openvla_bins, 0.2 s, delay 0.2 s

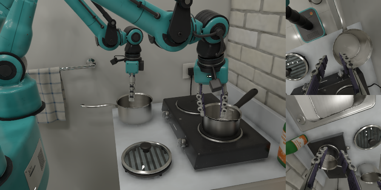R 206 44 680, 20 79 58, -93 -4 37, 42. L -48 -2 1008, -3 90 43, 0 -43 90, 42. Camera 550, -6 -92 -39

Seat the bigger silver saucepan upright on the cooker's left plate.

128 129 125 128 128 128 92 129 131 130 128 128 128 91
